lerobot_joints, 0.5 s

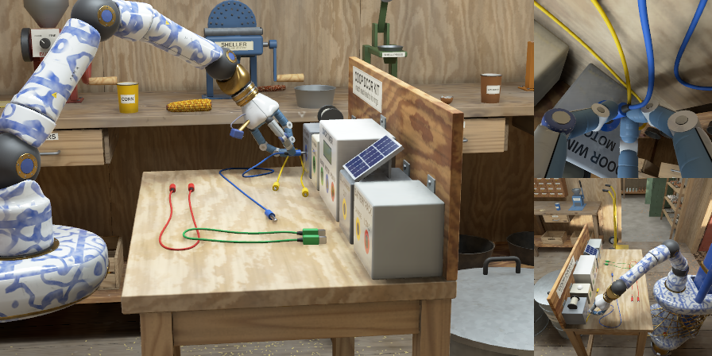R joints -42 34 -12 83 -26 35 -45, 643 286 59, 60 -3 -80, -9 99 -10, 6, tips 0 -14 146, 9 7 145, -1 8 142. Torso joints 406. Base. Camera 305 -1695 474, 14 96 -23, 99 -15 -1
{"j1.pos": -42.3, "j2.pos": 34.3, "j3.pos": -11.9, "j4.pos": 83.5, "j5.pos": -26.2, "j6.pos": 34.9, "j7.pos": -44.7, "grip.pos": 4, "thumb_x.pos": 0.0, "thumb_y.pos": -13.6, "thumb_z.pos": 146.1, "index_x.pos": 9.1, "index_y.pos": 7.3, "index_z.pos": 144.7, "middle_x.pos": -0.8, "middle_y.pos": 7.9, "middle_z.pos": 142.0, "t1.pos": 405.7, "forward.pos": 0.0, "left.pos": 0.0, "turn_left.pos": 0.0}

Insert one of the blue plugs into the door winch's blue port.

{"j1.pos": -40.3, "j2.pos": 36.4, "j3.pos": -10.8, "j4.pos": 80.0, "j5.pos": -25.3, "j6.pos": 35.8, "j7.pos": -46.7, "grip.pos": 18, "thumb_x.pos": 0.0, "thumb_y.pos": 13.8, "thumb_z.pos": 128.2, "index_x.pos": -20.1, "index_y.pos": -11.3, "index_z.pos": 118.6, "middle_x.pos": 21.0, "middle_y.pos": -12.3, "middle_z.pos": 119.5, "t1.pos": 405.7, "forward.pos": -0.1, "left.pos": 0.0, "turn_left.pos": 0.0}
